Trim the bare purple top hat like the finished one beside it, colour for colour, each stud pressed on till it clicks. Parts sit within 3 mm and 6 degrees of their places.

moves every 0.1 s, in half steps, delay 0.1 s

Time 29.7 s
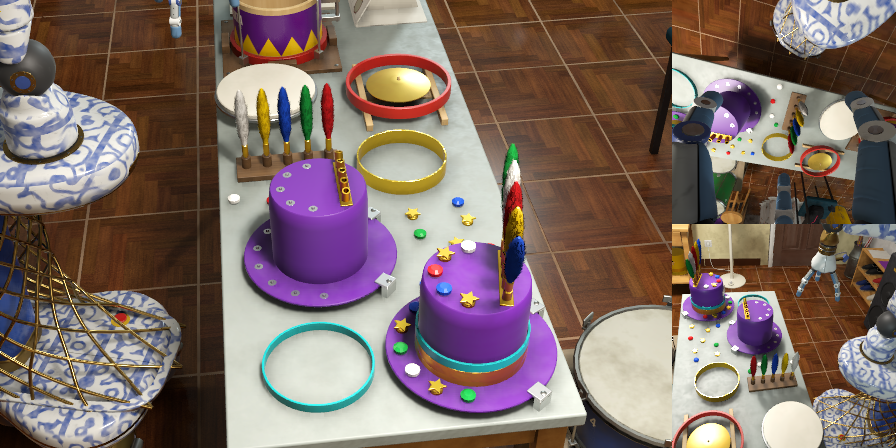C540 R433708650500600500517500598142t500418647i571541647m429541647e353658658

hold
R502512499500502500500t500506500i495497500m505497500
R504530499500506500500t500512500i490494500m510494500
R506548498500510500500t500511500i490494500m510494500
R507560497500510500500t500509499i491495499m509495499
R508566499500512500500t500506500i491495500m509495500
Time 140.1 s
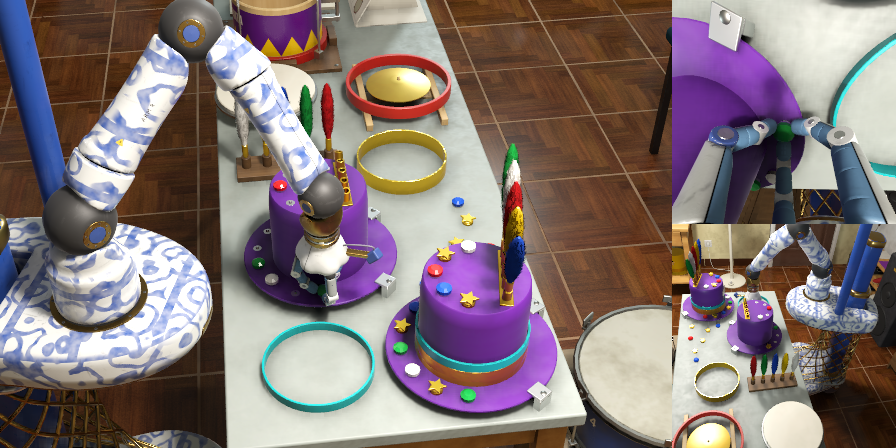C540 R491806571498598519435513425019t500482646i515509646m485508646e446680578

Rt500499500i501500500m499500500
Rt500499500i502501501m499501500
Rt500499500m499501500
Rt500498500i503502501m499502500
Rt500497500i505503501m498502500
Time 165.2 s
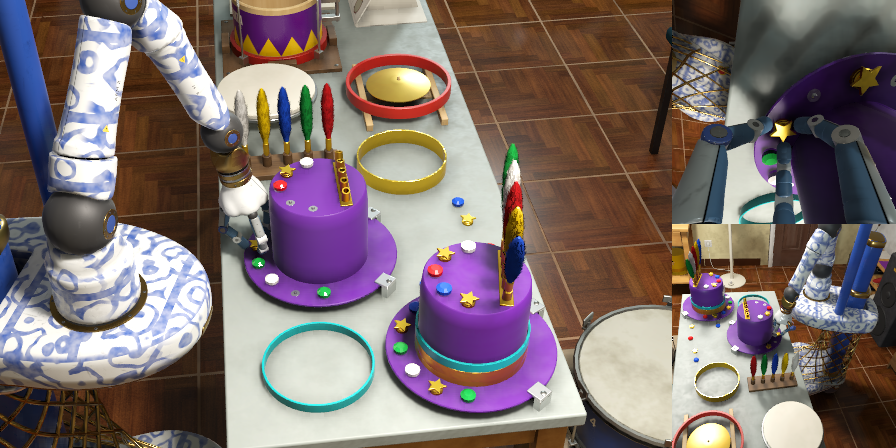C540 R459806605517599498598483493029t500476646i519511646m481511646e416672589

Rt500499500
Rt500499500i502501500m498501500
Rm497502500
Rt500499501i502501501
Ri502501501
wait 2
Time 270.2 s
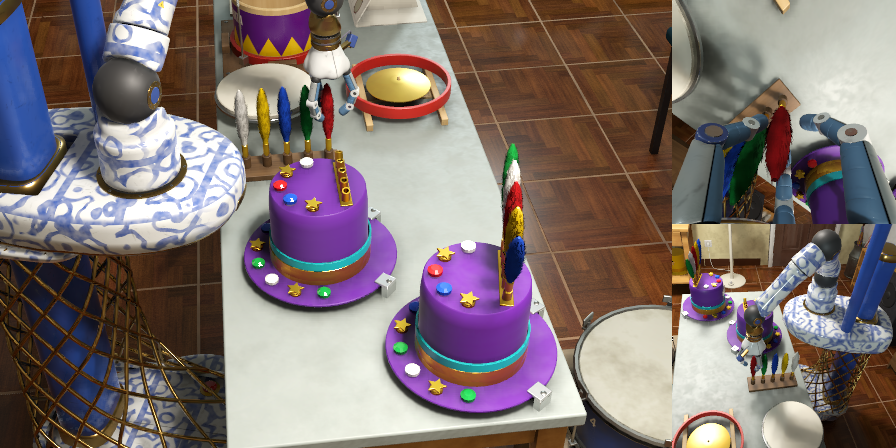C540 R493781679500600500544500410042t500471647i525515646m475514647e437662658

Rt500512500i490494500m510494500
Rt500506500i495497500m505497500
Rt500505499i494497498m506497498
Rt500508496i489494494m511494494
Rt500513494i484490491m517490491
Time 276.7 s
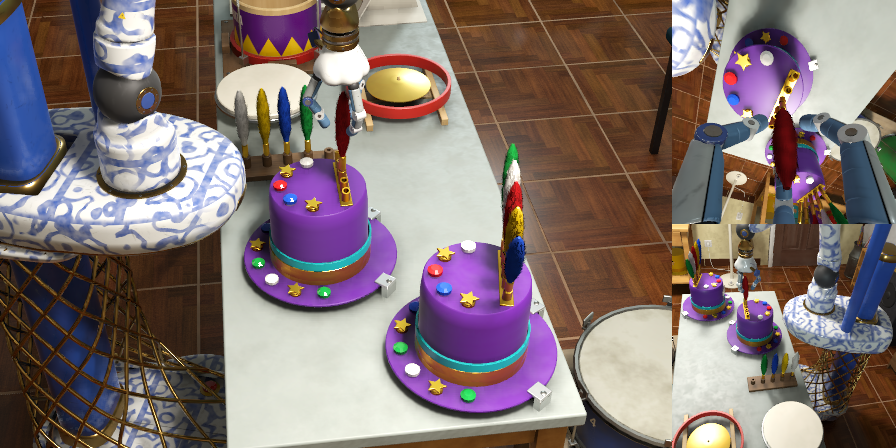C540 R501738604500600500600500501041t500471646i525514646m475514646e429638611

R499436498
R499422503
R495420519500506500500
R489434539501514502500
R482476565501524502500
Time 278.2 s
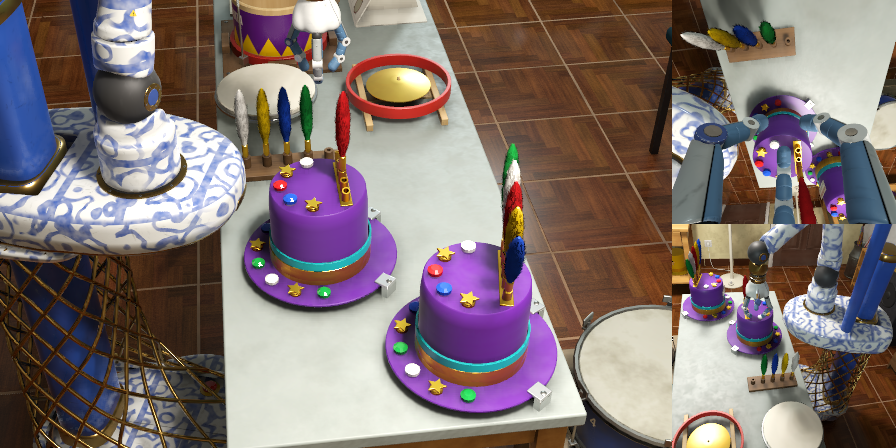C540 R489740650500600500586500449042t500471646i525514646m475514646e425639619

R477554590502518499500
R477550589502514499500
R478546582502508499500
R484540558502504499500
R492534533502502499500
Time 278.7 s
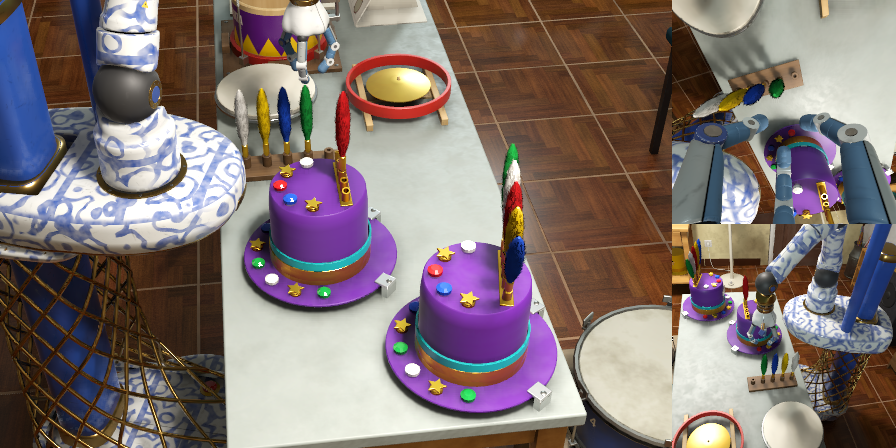C540 R483754673500600499578500437042t500471646i525514646m475514646e427645637

R498520511
hold
hold
hold
R499516498
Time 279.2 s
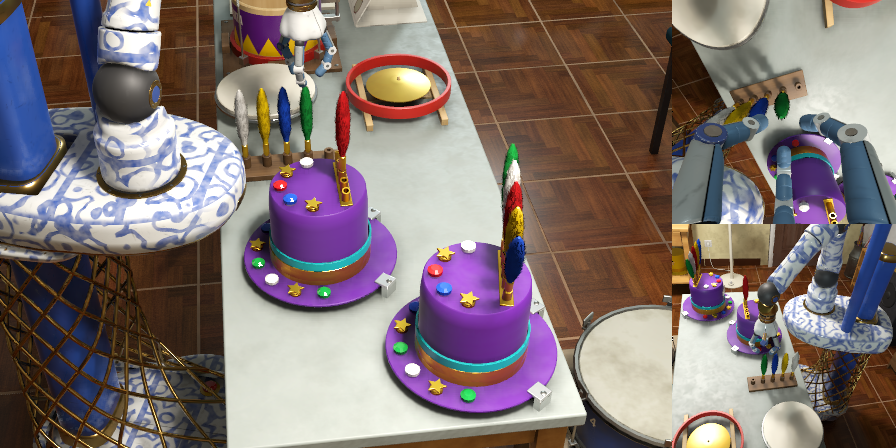C540 R482759678500600500577500436042t500471646i525514646m475514646e428647641

R499534498
R501550497
R499558498
R499564498
R499562498
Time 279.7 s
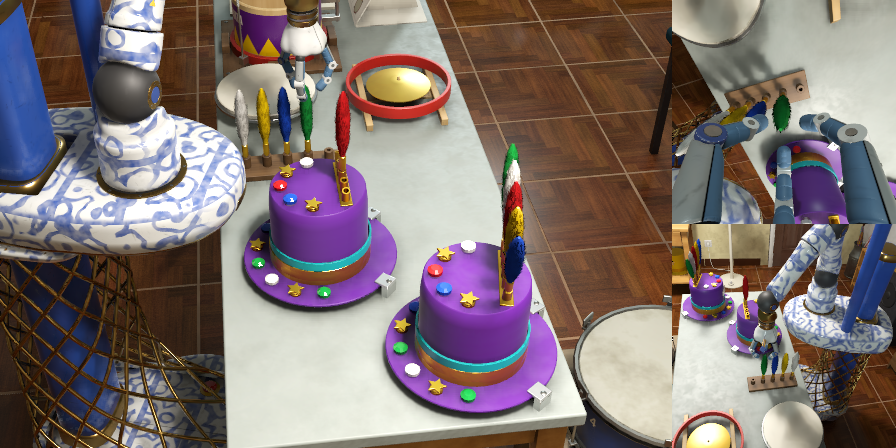C540 R482769678500600500577500436042t500471646i525514646m475514646e431651646

R500550500
R500536500
R500520500
hold
hold
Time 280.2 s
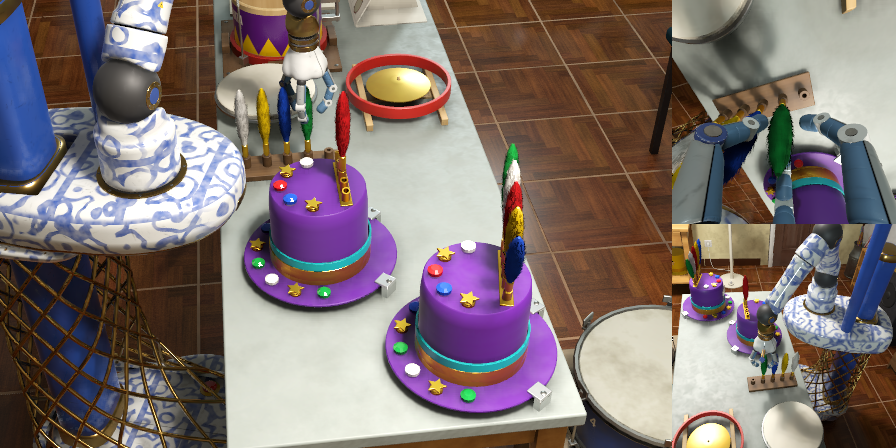C540 R482780677500600500577500436042t500471646i525514646m475514646e436656651

Rt500502500i499499500m501499500
Rt500507500i494496500m506497500
Rt500511501i491494501m509495501
Rt500511500i490495500m509495500
Rt500502499i497498499m503498499
Rt500506497i491495496m509495496
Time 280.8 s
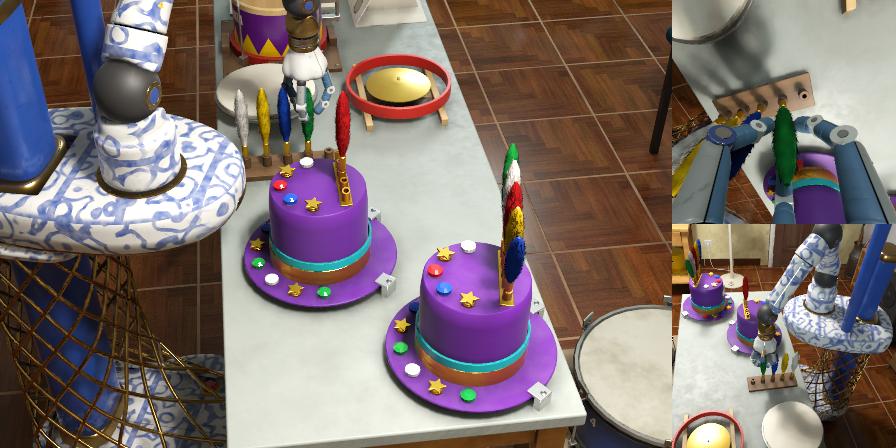C540 R482781678500600500577500436025t500480647i518510647m482511647e436656651

Rt500511495i486491492m515492492
Rt500513495i484491492m516491492
hold
hold
R499480498
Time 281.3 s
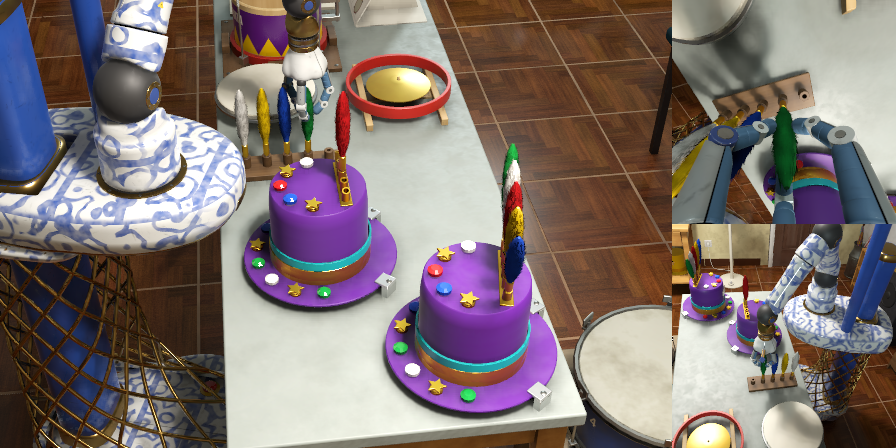C540 R482781678500600500577500436021t500482646i516509646m484510646e436656651

R499460498
R501444497
R502434495498498501500
R507422480494490500500
R513416461491482499500e475470458
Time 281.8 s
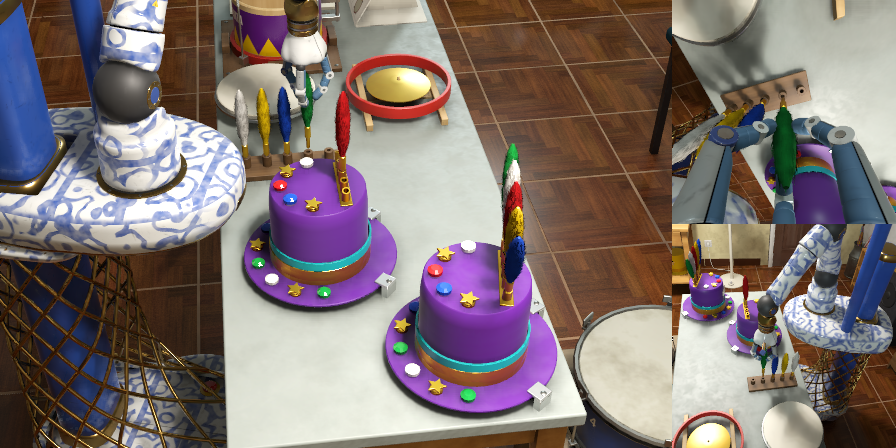C540 R482772677500600500577500437021t500482646i516509646m484510646e432651646

R519422443487476501500
R523430433484470502500
R528436429481468501500
R525438428481468501500
R525438428482468503500
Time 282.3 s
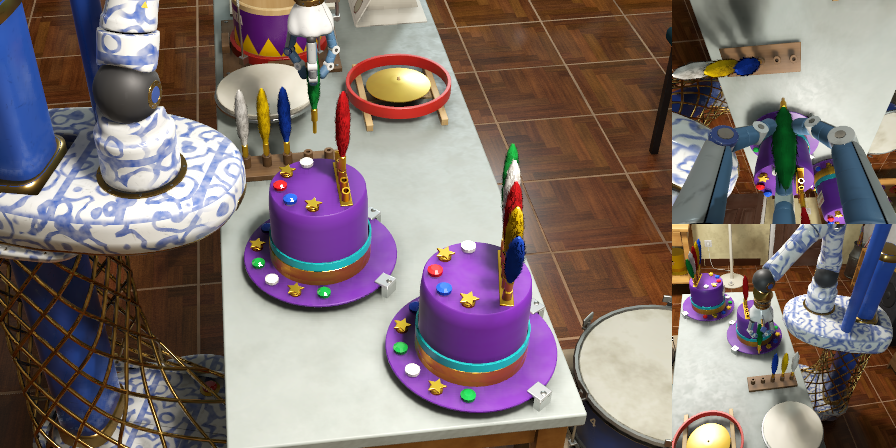C540 R487750662501599489590494456021t500482646i516509646m484510646e428644634

R525438428481466505500
R527440427481466505500
R525442426481468505500
R523446427481470507500
R524456430483472507500
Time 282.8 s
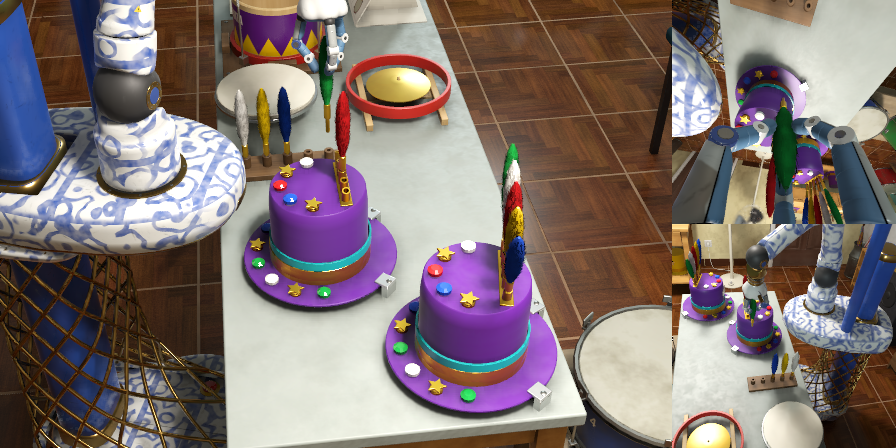C540 R494734643503597475599493486021t500482646i516509646m484510646e426640624

R518484448487480505500
R510508466493490503500
R504512483496496501500
hold
hold
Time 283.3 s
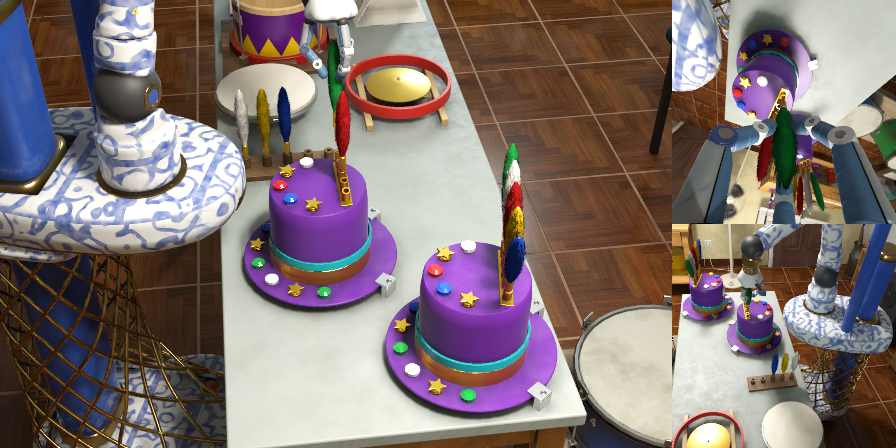C540 R497730631504594467600496501021t500482646i516509646m484510646e427639621

R500500500
R500502500
R503510497
R503516492
R503518492
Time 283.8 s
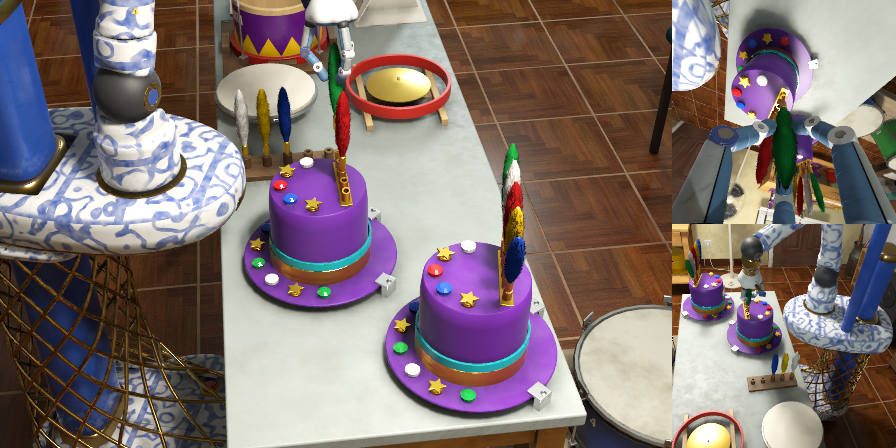C540 R498731630504594466600497501021t500482646i516509646m484510646e427640621

R502518493
R502522493
R501524491
R500526489
R500526489
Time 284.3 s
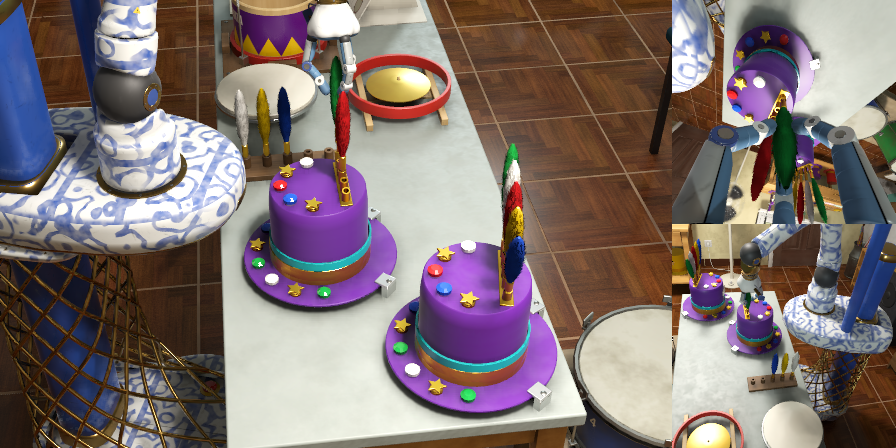C540 R498737628503594466600497501021t500482646i516509646m484510646e429640623

R500516494
hold
hold
R502502499
hold
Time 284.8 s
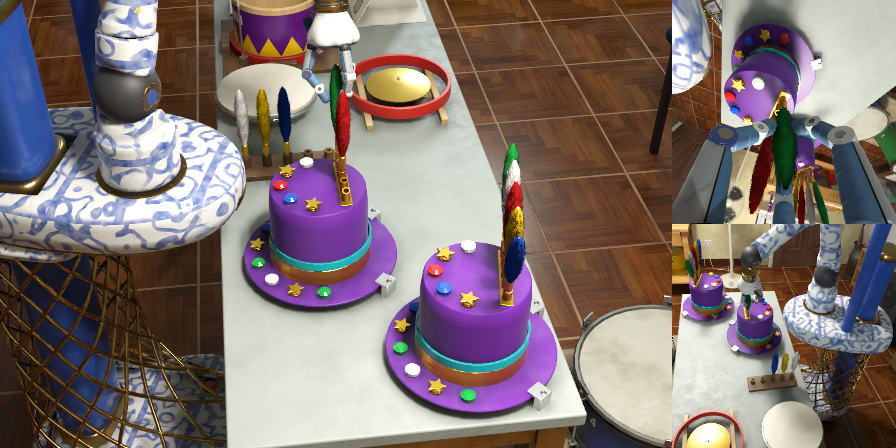C540 R498740626504594466600497501021t500482646i516509646m484510646e429641624

Rt500509496i489493494m511493494
R499500498t500503499i496498499m504498499
Rt500499500i501500500m499500500
Rt500499500i501501500m499501500
Rt500498500i501501500m498501500
Rt500498500i502501500m498501500
Rt500494500i505503500m495503500
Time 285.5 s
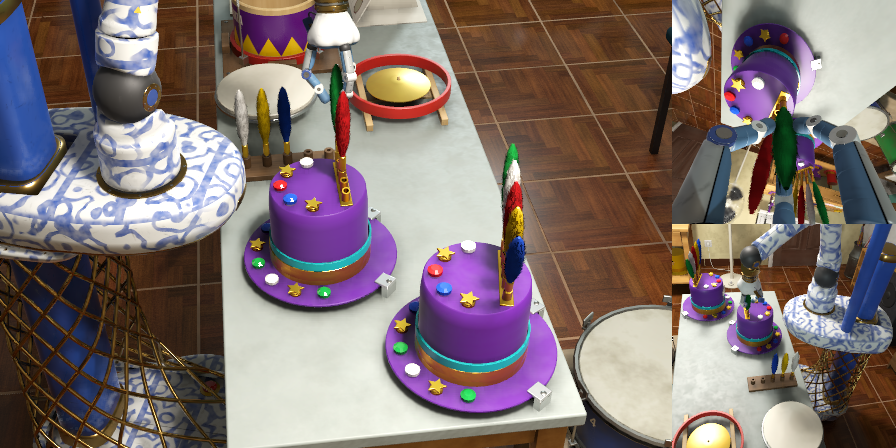C540 R498740626504594466600497501025t500480646i518510646m482511646e429641624

Rt500492500i507504500m494503500
Rm495503500
hold
hold
R501498502
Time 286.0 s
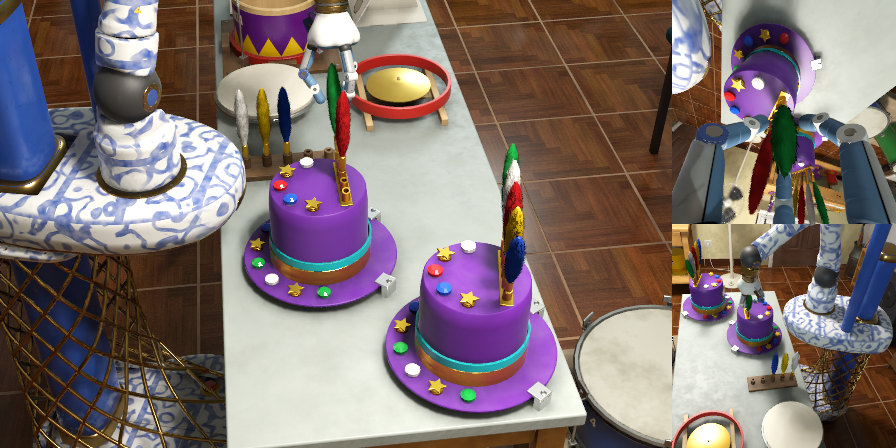C540 R498740626504594466600497501041t500471646i525514646m476514646e429641624

R501494502
R498478507
R497460514
R498438522
R496426529
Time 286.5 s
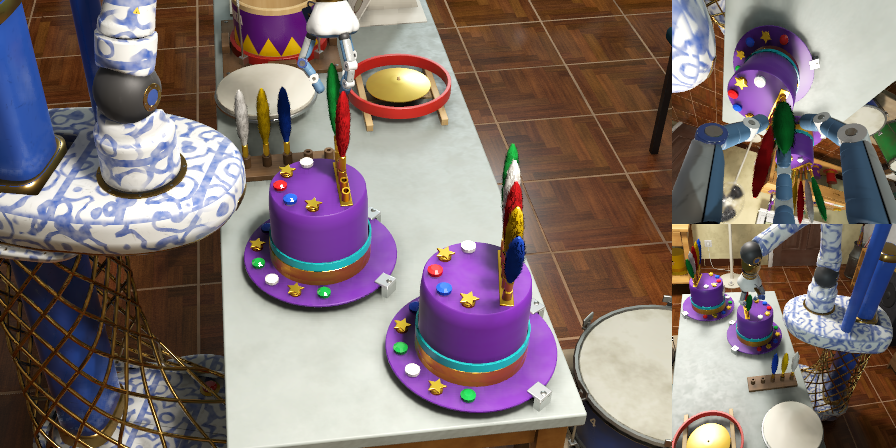C540 R498734629504594466600496501042t500471646i525514647m475514646e428640622

R487434544502506499500
R477454556507514497500
R467496564513524495500
R460538567515530494500
R458560568517532493500e491504521
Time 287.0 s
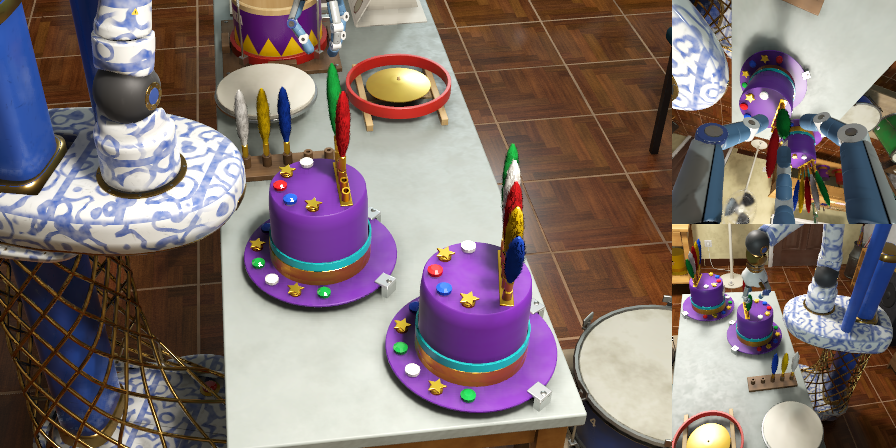C540 R494723641503596471599494491042t500471646i525514647m475514646e425639619

R456564569519532495500
R455562567520534496500
R455562567518534497500
R455564567518532497500
R455564567519532499500
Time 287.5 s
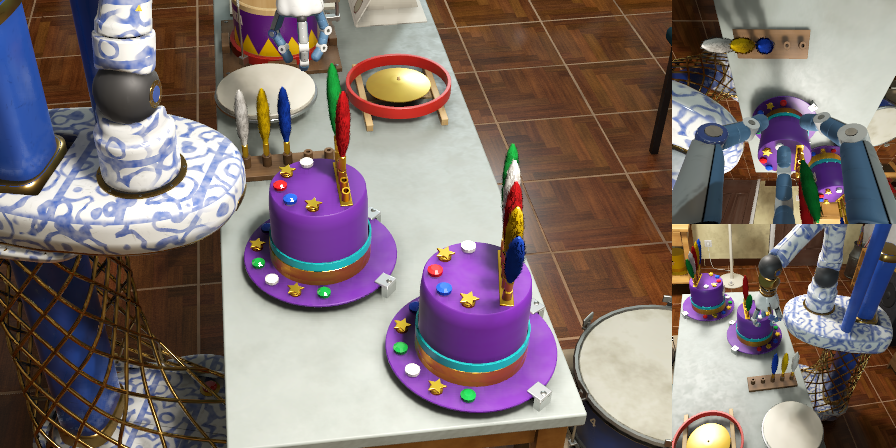C540 R481741661501599487591493458042t500471646i525514647m475514646e423640626

R458562564519532499500
R463562559517530500500
R473554541511522500500
R485542523507512502500
R494522507504504500500
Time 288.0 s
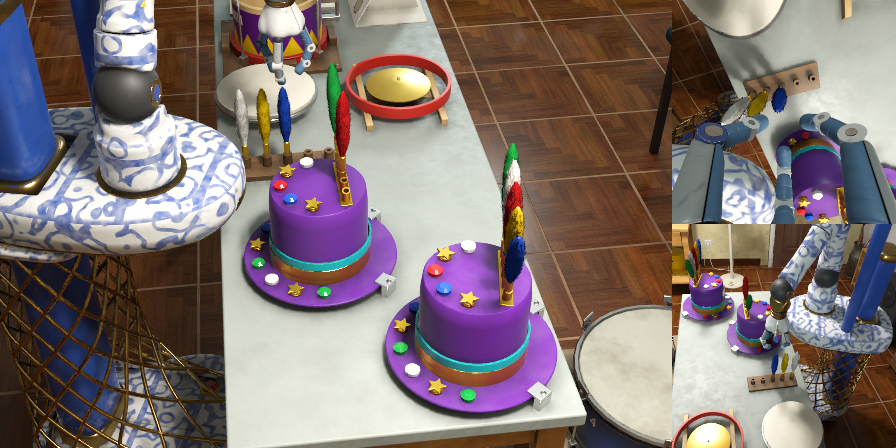C540 R472756675500600498578499438042t500471646i525514647m475514646e423643635

hold
R500500500
hold
R502502499
R500514500
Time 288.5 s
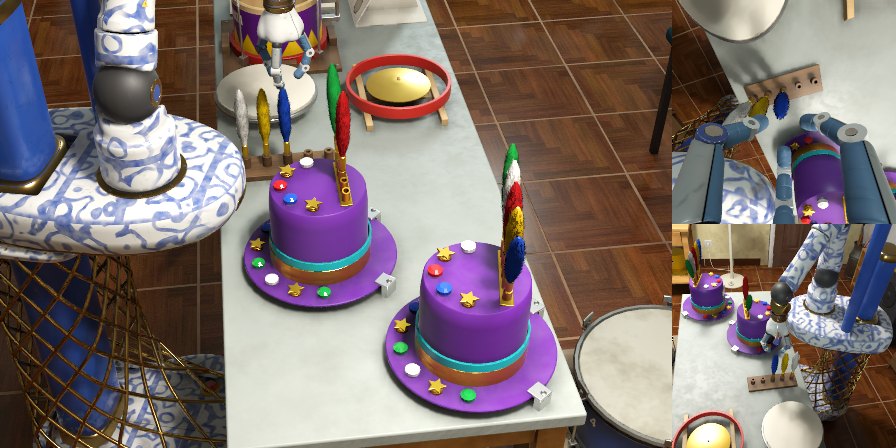C540 R471759676500600500577500436042t500471646i525514647m475514646e424644636

R500532500
R500550500
R500560500
R498564501
R500562500
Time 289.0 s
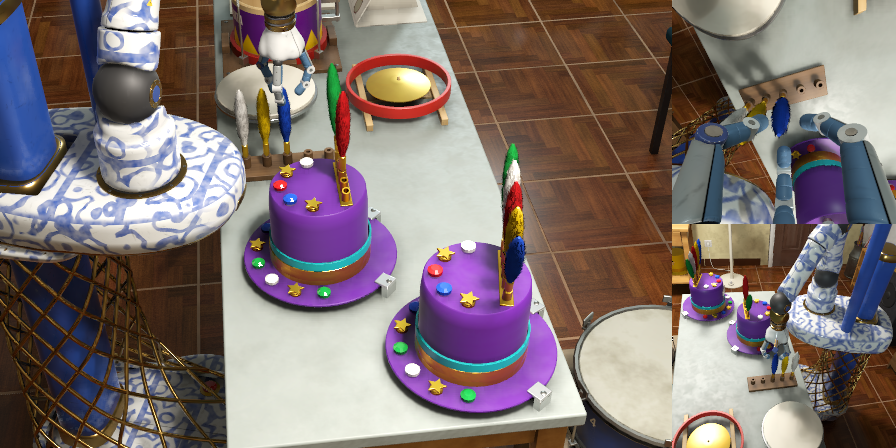C540 R471769677500600500577500436042t500471646i525514647m475514646e427647642

R500552500
R499538498
R499518498
hold
R500500500
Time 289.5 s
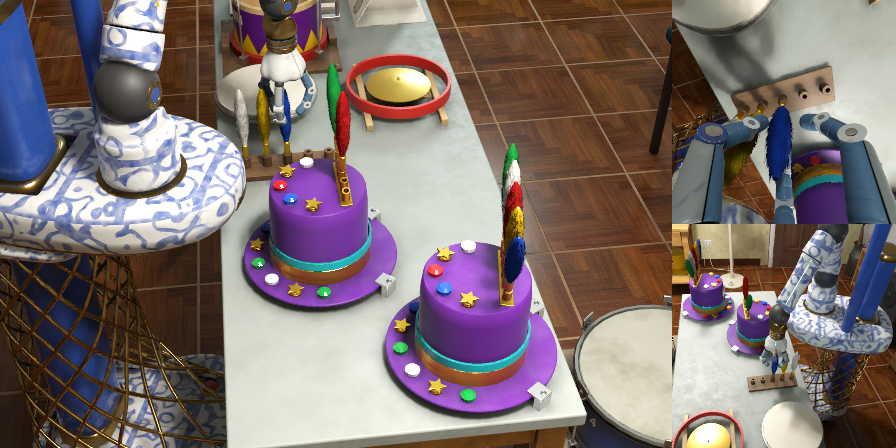C540 R471781677500600500577500436042t500471646i525514647m475514646e431653649

Rt500502500i498499500m502499500
Rt500508500i493496500m507496500
Rt500511500i490494500m510494500
Rt500508500i492496500m507496500
Rt500503499i494497498m505497498
Rt500507497i489494495m510494495
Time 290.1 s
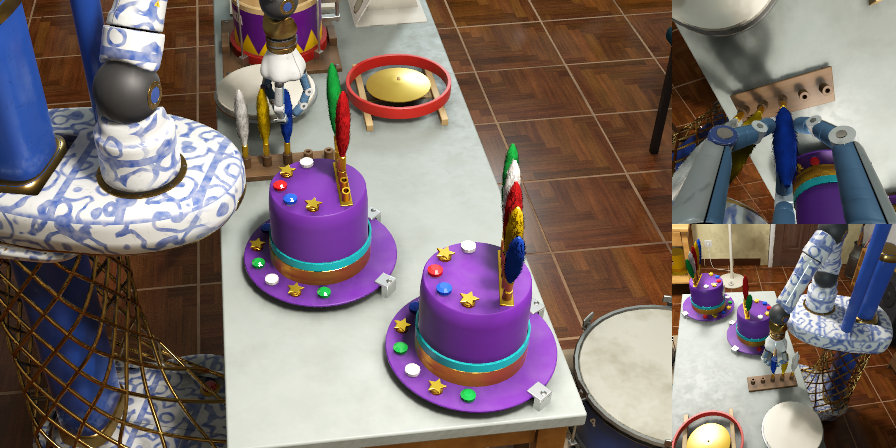C540 R471781677500600500577500436024t500480647i518510647m482510647e432653649

Rt500512494i484491491m516491491
Rm515492492
hold
hold
R500478500e484492493
R500456500
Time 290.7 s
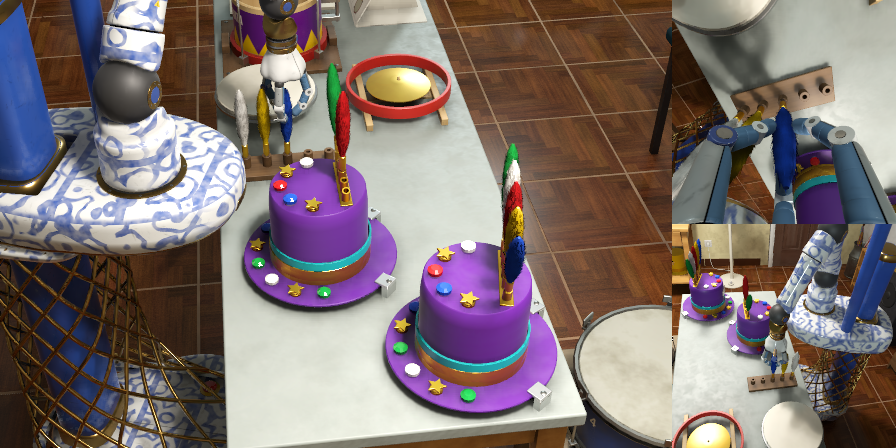C540 R471781677500600500577500436021t500482646i516509646m484509646e432653649

R501436497
R508424493502496499500
R522414479503488501500
R537408464504480500500
R551412450506474500500
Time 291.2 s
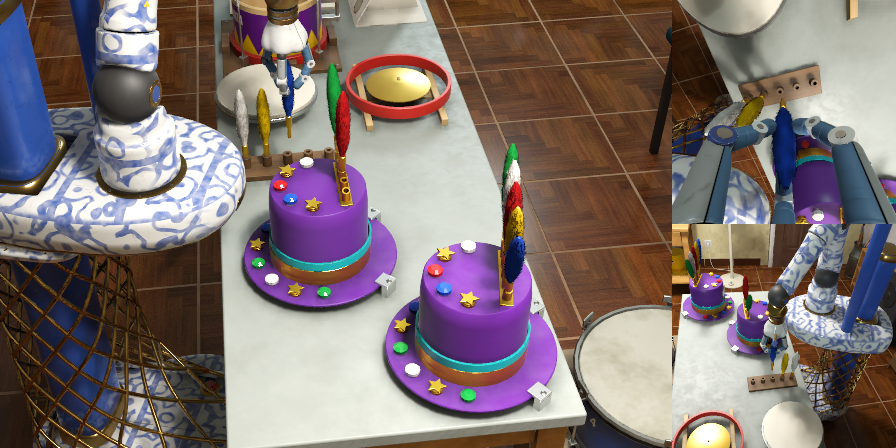C540 R473764675500600502580501439021t500482646i516509646m484509646e426645638

R559420443508470499500
R562426439509468501500
R563428437508468499500
R562430433507468497500
R560434429507466497500i486491492
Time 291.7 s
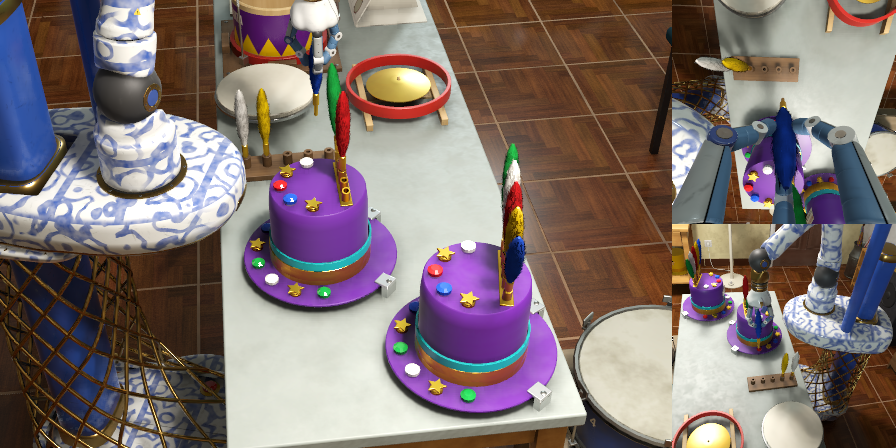C540 R490740658499599510594504466021t500482646i516509646m484509646e426639621

R562438427507466497500
R563442424509466496500
R562450418509466496500
R559460410509466495500
R555474405509468495500
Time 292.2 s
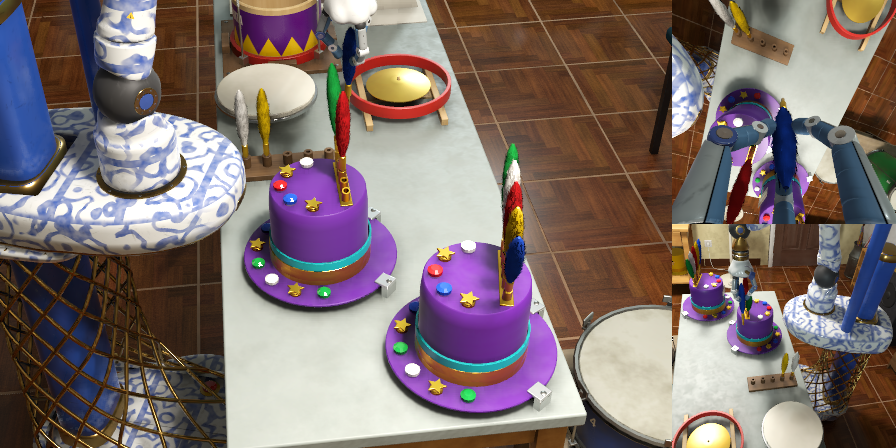C540 R506725637497598518600503497021t500482646i516509646m484509646e430639614

R549486399509470495500
R538498393508470493500e542512497
R527506388510470492500
R512508388510470492500
R496506386508472493500
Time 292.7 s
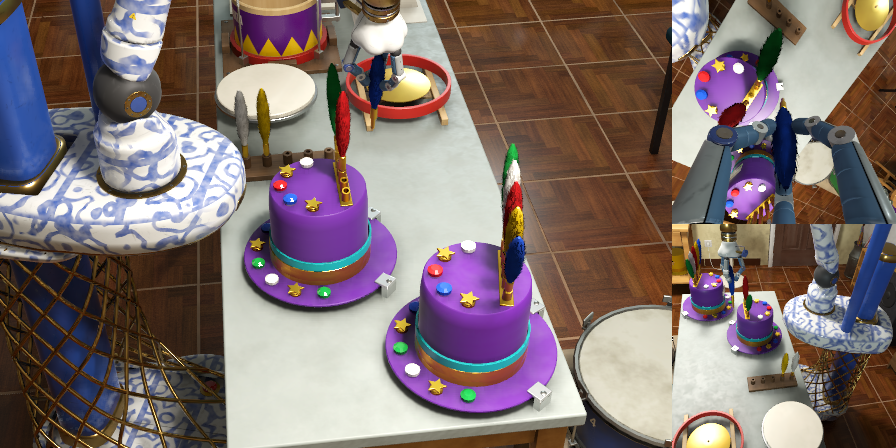C540 R516723610497596527597497524021t500482646i516509646m484509646e440642612

R478504388507472491500
R464506392507474491500
R456510399506476493500
R452514411504478494500
R463524444503484497500
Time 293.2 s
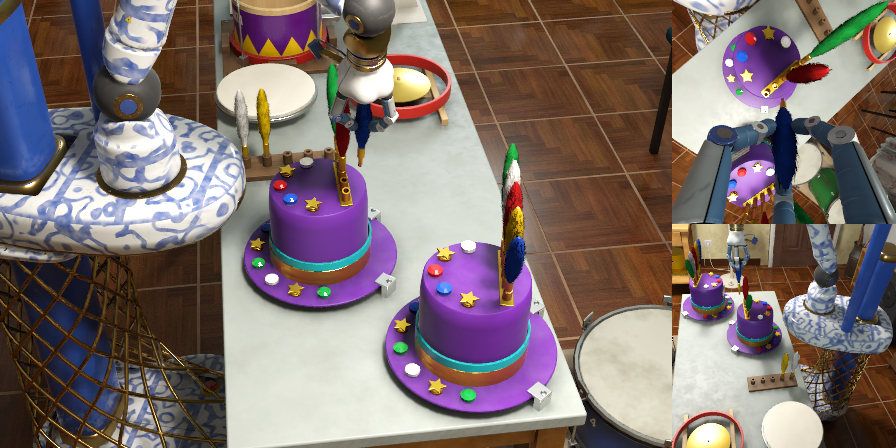C540 R508725582496594533588487546021t500482646i516509646m484509645e444643603

R479530474501490497500
R493522494
R498508501
R498500501
hold
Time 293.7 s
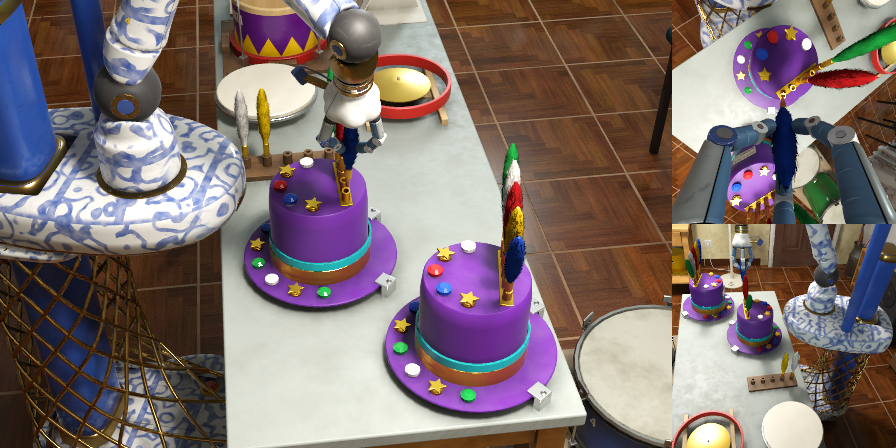C540 R504730576496594534585485551021t500482646i516509646m484509645e445643600

R500500500
R498508505
R495514508
R495518510
R498518507
R498520507
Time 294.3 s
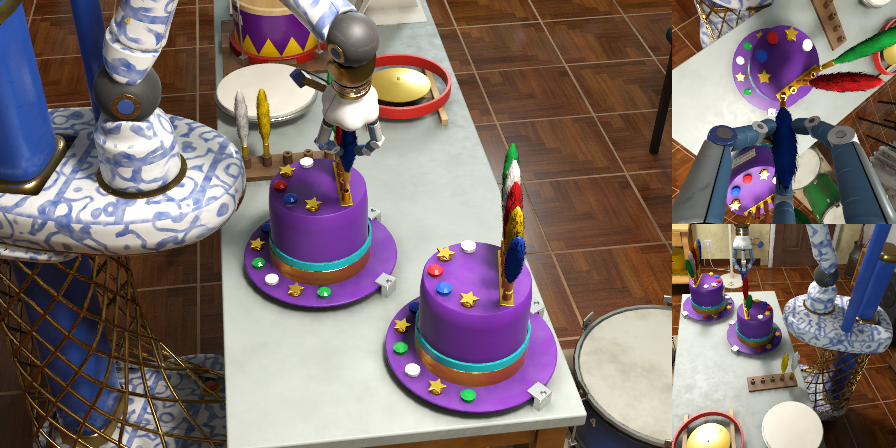C540 R503733578496594534585485551021t500482646i516509646m484509645e444643601

R499524509e512504508
R500526511
R500526511
R498516505
hold
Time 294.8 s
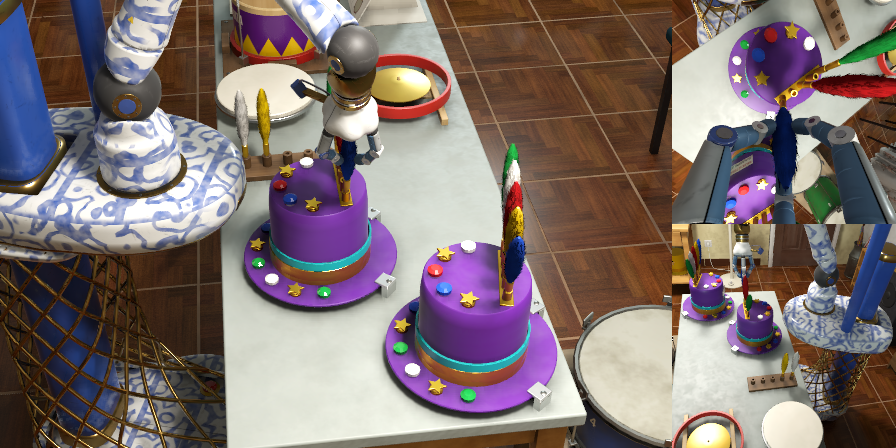C540 R503738580496594534585485551021t500482646i516509646m484509645e447644602

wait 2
Rt500506498i493495497m507496497
Rt500499500i499500500m501500500
Ri501500500m499500500
Rt500499500i501501500m499501500
Rt500498499i502501499m498501499
Rt500498500m498501500
Rt500493500i506504500m494504500
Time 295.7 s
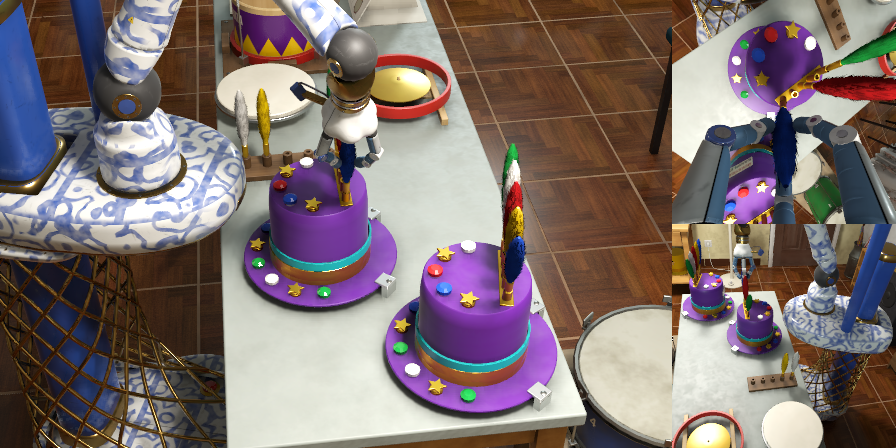C540 R503740580496594534585485551026t500479646i518510646m482510646e447644602

Rm494504501
Rt500495501
Rt500497500
R500498500i501501500
Rt500499500
